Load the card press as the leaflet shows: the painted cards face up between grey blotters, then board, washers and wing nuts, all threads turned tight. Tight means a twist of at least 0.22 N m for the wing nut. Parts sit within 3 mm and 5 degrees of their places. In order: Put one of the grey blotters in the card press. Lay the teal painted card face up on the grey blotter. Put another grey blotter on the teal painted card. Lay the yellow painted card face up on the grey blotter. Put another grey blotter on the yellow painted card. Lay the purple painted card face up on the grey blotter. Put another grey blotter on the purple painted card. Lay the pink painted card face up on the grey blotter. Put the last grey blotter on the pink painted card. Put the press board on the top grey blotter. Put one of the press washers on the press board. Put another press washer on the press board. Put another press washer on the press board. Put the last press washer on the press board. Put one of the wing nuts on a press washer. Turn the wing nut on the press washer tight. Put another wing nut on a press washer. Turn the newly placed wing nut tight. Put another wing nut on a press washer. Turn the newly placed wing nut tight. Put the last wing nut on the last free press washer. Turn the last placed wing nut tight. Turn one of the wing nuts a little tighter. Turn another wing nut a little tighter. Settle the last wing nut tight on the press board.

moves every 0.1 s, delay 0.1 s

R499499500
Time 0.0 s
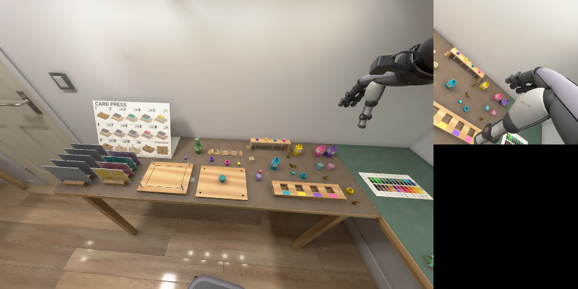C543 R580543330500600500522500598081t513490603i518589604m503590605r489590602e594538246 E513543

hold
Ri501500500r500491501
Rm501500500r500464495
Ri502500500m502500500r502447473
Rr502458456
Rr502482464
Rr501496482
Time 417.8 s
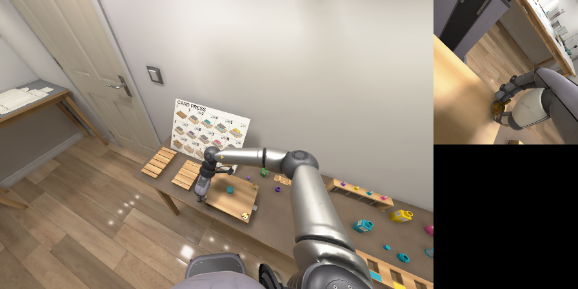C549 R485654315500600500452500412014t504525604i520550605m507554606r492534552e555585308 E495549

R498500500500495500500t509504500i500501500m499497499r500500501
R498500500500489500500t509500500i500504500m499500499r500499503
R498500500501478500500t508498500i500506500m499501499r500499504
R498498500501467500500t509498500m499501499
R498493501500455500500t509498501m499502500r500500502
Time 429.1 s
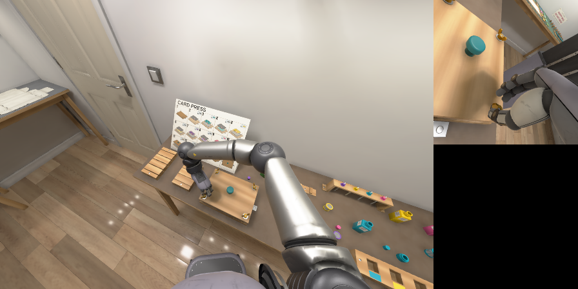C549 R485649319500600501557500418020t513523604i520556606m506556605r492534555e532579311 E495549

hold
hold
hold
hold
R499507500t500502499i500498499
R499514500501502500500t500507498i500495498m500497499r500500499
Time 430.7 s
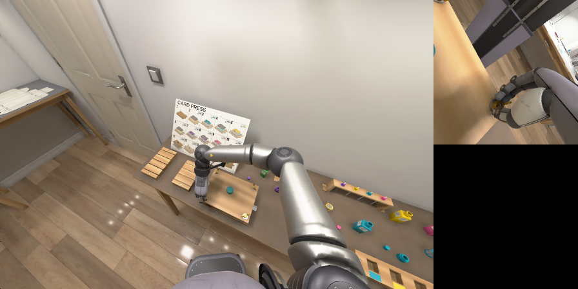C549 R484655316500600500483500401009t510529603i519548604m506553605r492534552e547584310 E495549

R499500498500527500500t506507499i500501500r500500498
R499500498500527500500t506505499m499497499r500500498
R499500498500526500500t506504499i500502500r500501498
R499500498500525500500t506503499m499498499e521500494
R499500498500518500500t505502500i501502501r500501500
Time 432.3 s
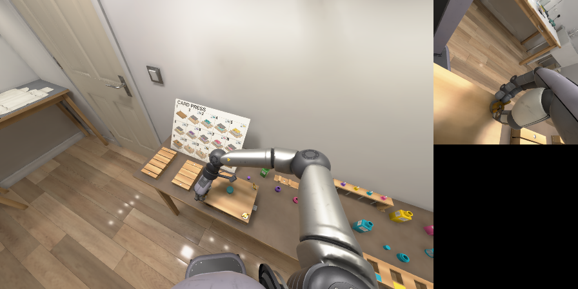C549 R484654315500600500427500431013t507526604i519550604m506553605r492535550e561582307 E495549

R498500500500525500500t507506499r500500499
R498500500500519500500t507504499m499497499
Rt506503500i500501500r499500500
Rt507503500r500500501
Rr500500502
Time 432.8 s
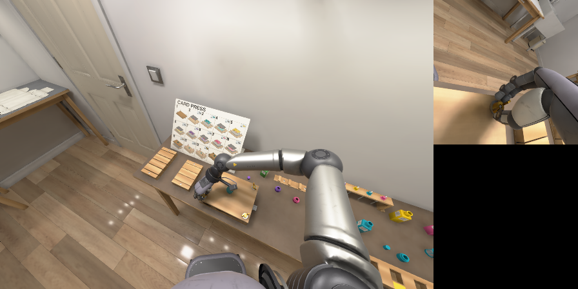C549 R484654315500600500411500454012t506527604i519549604m506554606r492535550e566579305 E495549

hold
Rt507504500
R499501501500502500500
R498501501500508500500
R498501501500515500500
R498501501501521500500
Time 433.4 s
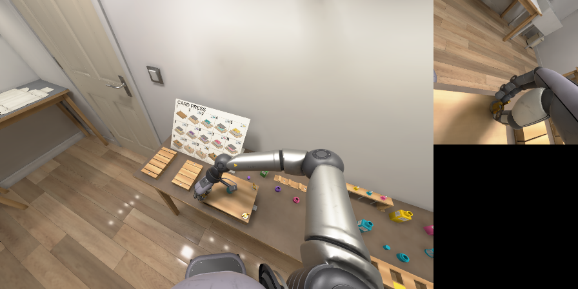C549 R484654315500600500410500457013t505526604i519550604m506554606r492535552e566579305 E495549

R498501501501524500500e505489498
R498501501501519500500
Rt510503500
Rt512503501i500501501r500499501
Rm498497500
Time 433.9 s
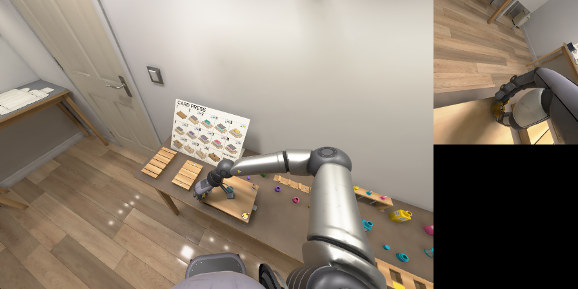C549 R483655314500600500402500479014t500526603i519550604m507554606r492535552e568576305 E495549

Rm498497499
hold
R499501503500501500500t510504501
R499500503500497500500t512502501i500501500m498498500r500500501
R499500504500491500500t512500501i501503500m498500500r500500502
R499500504501481499500t512498501i501504500m499502500r500500503
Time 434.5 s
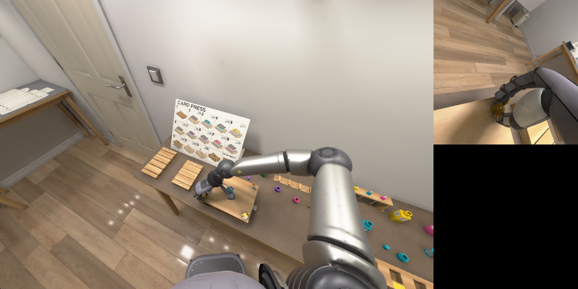C549 R483655314500600500402499478015t500525603i519551605m507554606r492534553e568576304 E495549

R499500504501471500500t512498501m498502499
R499500504501460500500t512498501i500502500
R499498503500451500500t513498501
R499492502500448500500t512499501
R498484501499448500500m498500500
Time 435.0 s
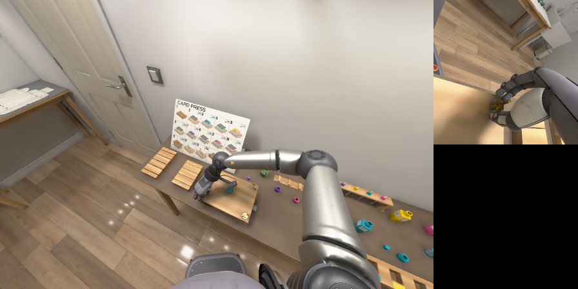C549 R484655315500600501421501438021t512522604i520555605m506556605r492534556e564581306 E495549

R499474500499457501500
R499468499499467500500t500501500m500499500
R500467499500480500500t496500500
R500471499t495500500
R500480499t496500500
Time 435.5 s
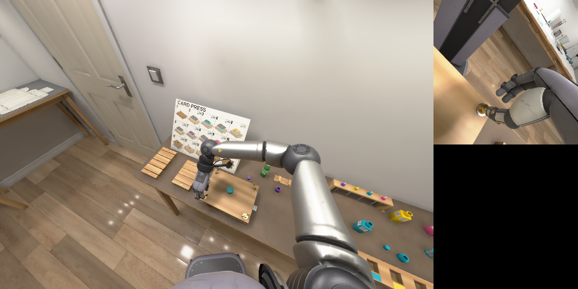C549 R484645315500600500460500408020t516523605i520555605m505555605r492534556e554579309 E495549

hold
R499495499
hold
hold
hold
B497497500
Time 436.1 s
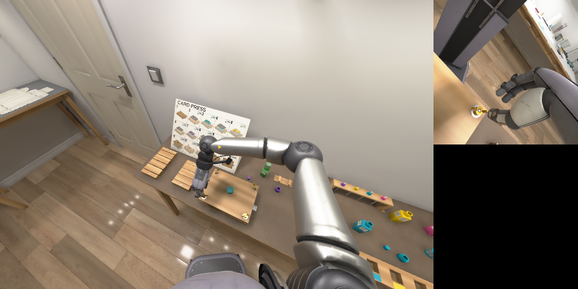C549 R484641315500600500462500408020t513523605i520555605m505555605r492534556e554577309 E495549

B490488500
B480476501
B470465501
B464458501
B461455501
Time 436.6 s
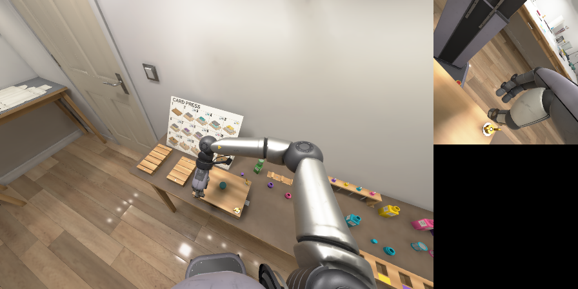C549 R484641315500600500462500408020t513523605i520555605m505555605r492534556e553576310 E495549

B463457501
B469464501
B478474501
B489487500
hold
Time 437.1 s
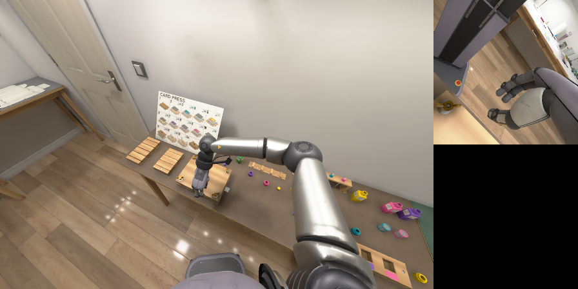C548 R483641316500600501462500408020t513523605i520555605m505555605r492534556e552577311 E495549

hold
hold
hold
hold
hold
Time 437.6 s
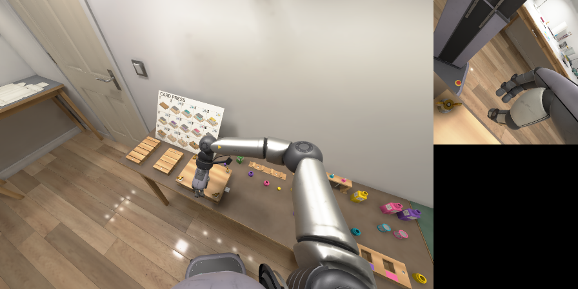C549 R484641315500600500462500408020t513523605i520555605m505555605r492534556e554577309 E495549

hold
R499500500500495500500
R500500500500489500500
R502501499500479500500
R503502500500470500500
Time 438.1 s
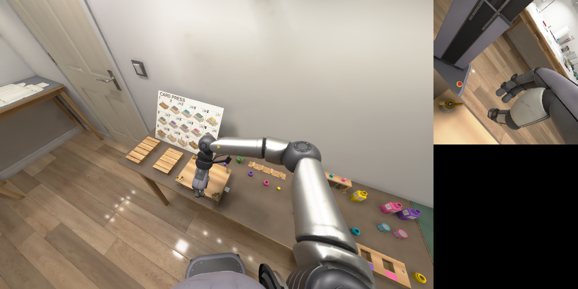C549 R484641315500600500468500405020t513523605i520555605m505555605r492534556e553577310 E495549

R504503500500458500500
R505504500500448500500
R505505500500439499500
R506505501500433499500
R506505501500429499500
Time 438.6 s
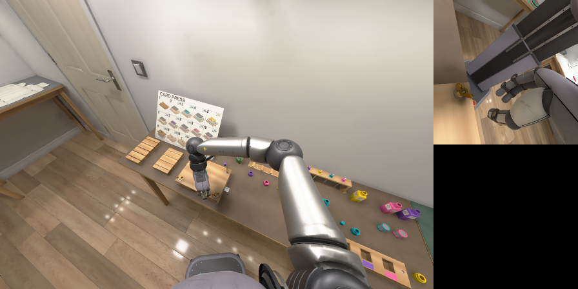C549 R486643316500600500528500404020t513523605i520555605m505555605r492534556e543577311 E495549

R507505501500428500500e470483501
R507505501500427500500e477476499
R508505501500427499500e480469498
R508505501500427499500e486469497
R508505501500427499500
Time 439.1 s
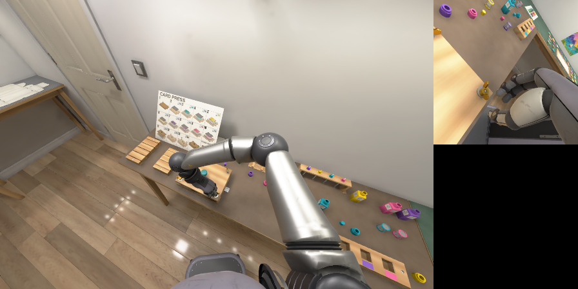C549 R489646316499600501595501469020t513523605i520555605m505555605r492534556e531571311 E495549

R509505501499427499500
R509505501499427499500
R508505501500427499500
R507506500500428499500
R507505499500431500500
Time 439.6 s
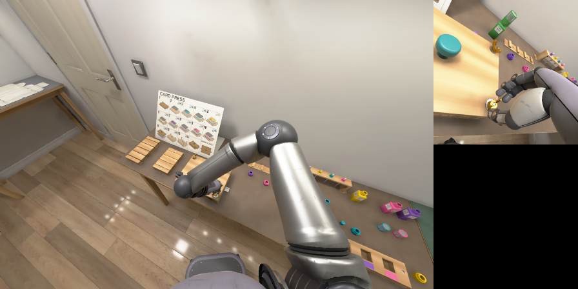C549 R492647318500600500579500562020t513523605i520555605m505555605r492534556e532560310 E495549

R506505499499436500500
R506504499499444500500
R504503499500453500500e526487495
R503502499500465500500
R502501499500476500500
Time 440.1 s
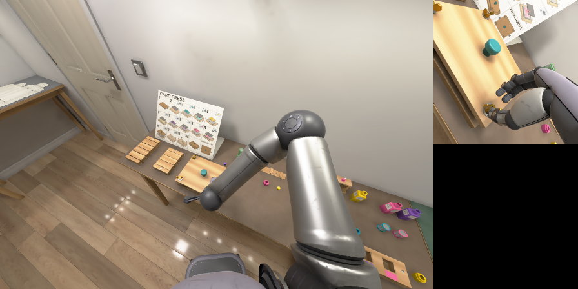C549 R495650318500600500511500599020t513523605i520555605m505555605r492534556e541552308 E495549

R501500500500486500500
R500500500
hold
hold
hold
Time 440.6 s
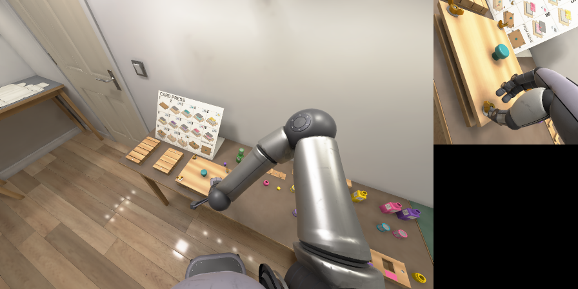C549 R495650318500600500495500600020t513523605i520555605m505555605r492534556e545550307 E495549

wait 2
R499507499500499500500t500503500i500498500m500499500
R500514499500501500500t500508498i499496499m500497499r500500499
R500515500501512500500t500503500i500498500m500499500r500500499
R500511501501526500500t500506498i500497499m500497499r500500499
R499506500501539500500t500499500i501500500m501500500r500500501
R498503500500546499500t500505499i500498500m500498500r500500499
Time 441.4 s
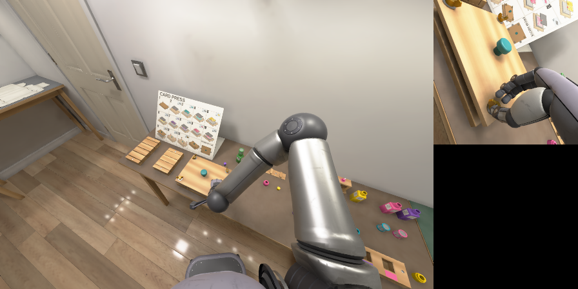C549 R495654318500600500504500600012t513528604i520552605m505553605r492534555e543554309 E495549

R498502500500546499500i499498500r500500498e482522505
R499501501500542499500
R500501501500537500500t500498501i500501501m500500501r500500502
R500500501500532500500t502497501i501502501
R500500501500530500500r500500502
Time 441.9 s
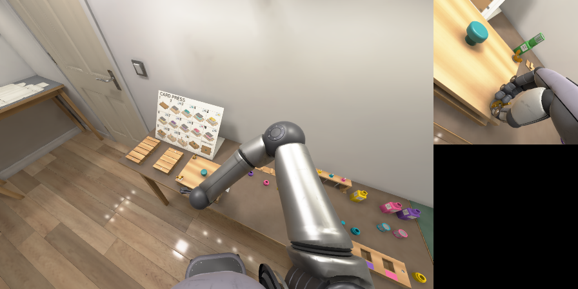C549 R495654318500600500558500582011t510528604i519550605m505553605r492534554e536561311 E495549

R500501500500529500500
R500501500500529500500t505501500m500498499
R501501499500528500500t507501500
R501500499500528500500t509502500m499497499
R501500499500527500500t512503500m499496499
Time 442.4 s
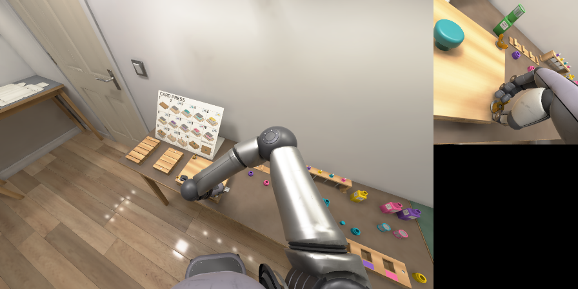C549 R495654319500600500584500553016t506525604i520552606m507554606r492534556e534566311 E495549

R500500499500520500500t513503501m498495499
Rt515504500
R500501499500506500500t516505500
Rt517505500m498494498
Rt518506499m498493498
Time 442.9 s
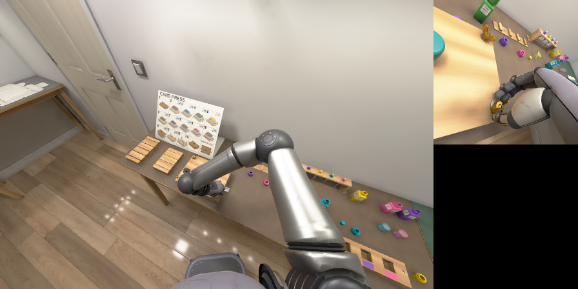C549 R496654319500600500595500532016t506524604i520552606m507554606r492534556e533568311 E495549

Rt518506499
Rt519507498m497493497
Rt519507498m497492497
Rt519507498
Rt519508497
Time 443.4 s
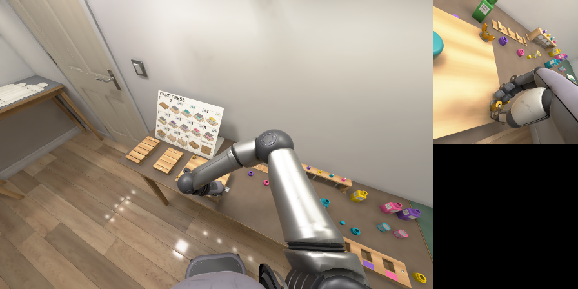C549 R496654319500600500595500531016t509525605i520552606m506554606r492534556e533568312 E495549

R499500499500504500500t520508497m498491497
R499500500500510500500t520509496m498491496
R500500500500516500500
R500501500501521500500m498491496
R500500501501523500500t518510496m499491496
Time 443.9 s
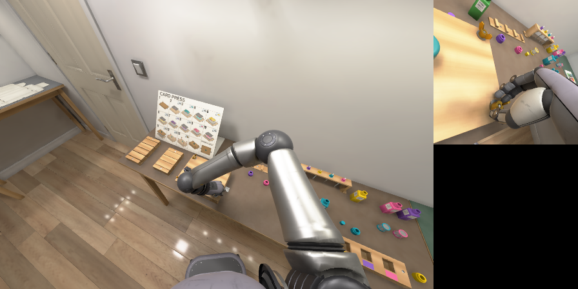C549 R496654318500600500597500525015t512525604i520552606m505553606r492534556e533569312 E495549

R500500501501524500500e503512501
R499500501500520500500t510506499i500498500m500494498
R499500501500514500500t503507499i499496499m500496499r500500499
Rt502508498i499495498m500495498r500500497
Rt504506499i499497499m500496499
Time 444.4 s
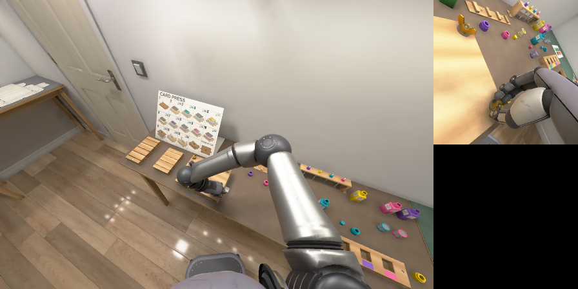C549 R496655319500600500600500499014t511525604i520550606m505554606r492534555e534573312 E495549

Rt504505499i500501500
Rt504504500r500500498
Rt504503500i500503501r500501498
R500500500500505500500t504502500m499496499r500501499
R500500499500512500500m499497499r500500501
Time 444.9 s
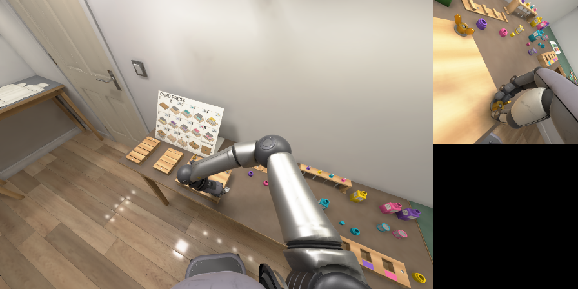C549 R496655319501600500600499496014t508526604i519550605m506554606r492534551e534573312 E495549

R500500499500519500500
R500500499500523500500r500500502
R501500499500525500500t505502500i501501500
R500500498500526500500r500500501
R500500498500523500500
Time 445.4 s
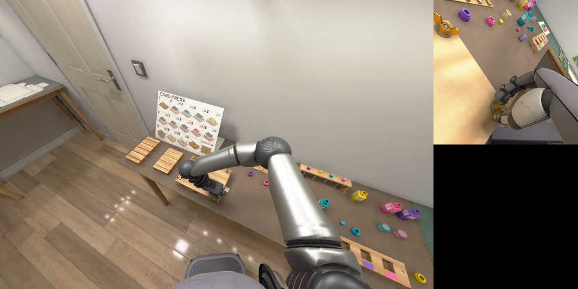C549 R496655319500600500596500472016t504524604i520551605m507555606r492534553e535575311 E495549

hold
Rr500500501
hold
R498500496500502500500
hold
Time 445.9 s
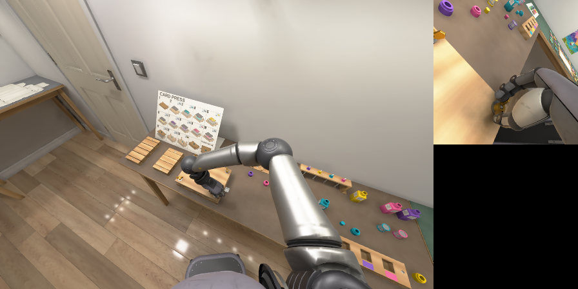C549 R497655319501600500590500457018t502523604i520551605m507556606r492534554e536576311 E495549

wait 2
R498500496500496500500t510504500m499496499
R498500496500489500500t510503501i500502500m499498499
R498500496500478500500t510501501i500504500m498499499r500500501
R498500497500468500500m498500499
R498499497499457500500t510501500
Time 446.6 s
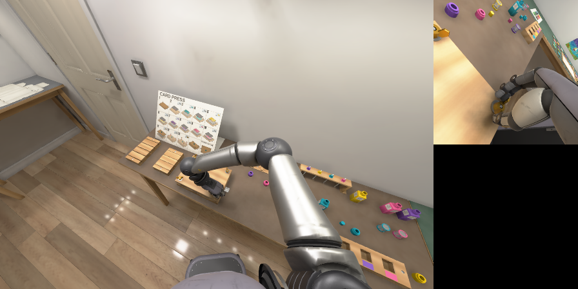C549 R496655319500600501594500465020t504522604i520553605m508556606r492534555e535575311 E495549

R498497497499448500500t510502500
R499490498499445500500t509502500m498499500
R500481500500449500500t507501500
R504475509t504501499
R510474522500486500500
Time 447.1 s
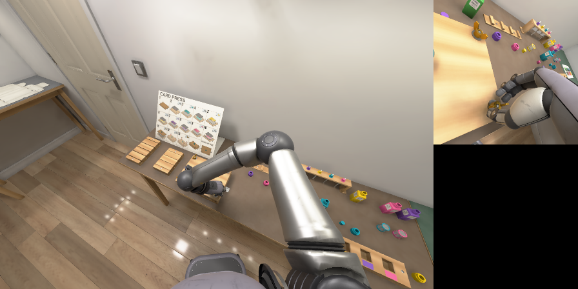C549 R496653318500600500596500528020t516523605i520555605m505555605r492534555e535568312 E495549

R519482541500509500500t497500500
R527493558500524500500t496499501
R532503565500532500500
R532509564500533500500t498500500
R526509551501528500500
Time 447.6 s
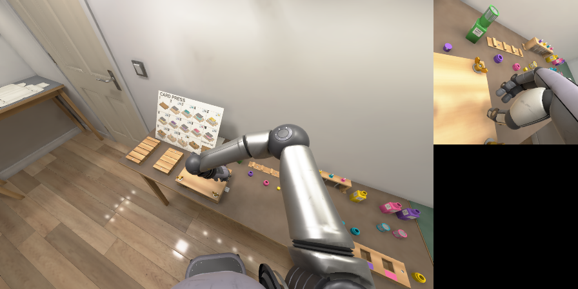C549 R503647334500600500597500523020t514523605i520555605m505555605r492534555e541564311 E495549

R519507538501521500500
R511504522501513499500
hold
hold
hold
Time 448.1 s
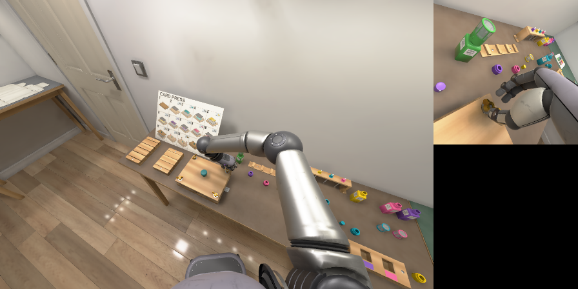C549 R510650349500600500600500495019t513523605i520555605m505555605r492534555e539570311 E495549

hold
hold
R499507499500501501500t500503499i500498499m500498499
R500514499500503501500t500508498i499496499m500496499r500500499
R500515499500515501500t500502500i500499500m500499500r500499500
R501511499500528500500t500505499i499498500m500498499r500500499
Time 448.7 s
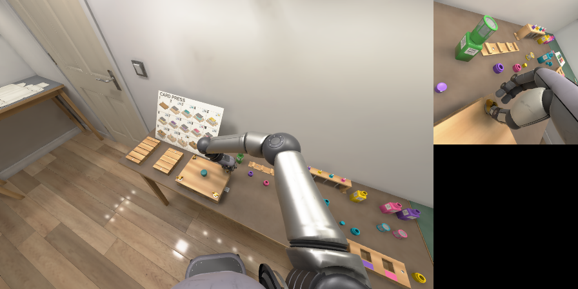C549 R511653349500600500600500493012t513528603i520553605m505553605r492534555e539571312 E495549

R500506499500539500500t500498500i500501500m500500501r500500501
R500503499500545500500t500506498i500497499m500496499r500500499
R501501499500546500500t500505499r500500498
R501500499500545500500t500503500i500498500m500498499
R501500499500540500500t501504499i500499500m500497499r500500498
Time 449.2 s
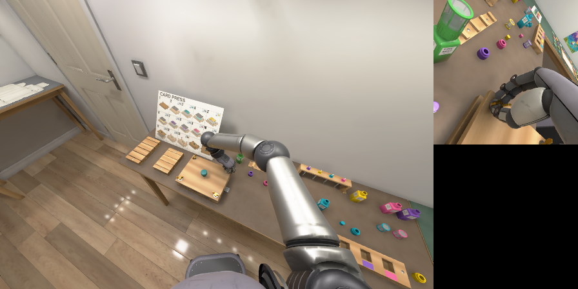C549 R511655349499600500583501444009t512529603i520550604m505552605r492534554e535578311 E495549

R501500498500536500500t503506499i500498500m500496499r500500498
R500500498500531500500t504508498m499494498r500500498
R500500498500529500500t506510497i499498499r500500498
R499500497500527500500t508509498r500500498
R499500497500527500500t506507499m499494498r500500498
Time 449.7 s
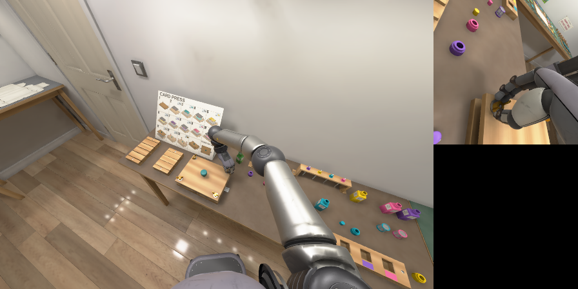C549 R512655349500600500550500413010t507528603i519548604m506553605r492534551e534583311 E495549

R499500497500526500500t506506499i500501501m499495498r500501498
R498500497500525500500t507505499
R497501497500518500500t508505500i501502501m498496499
R497500498500511500500t509504500r500500501
Rt509503500m498497499r500500502
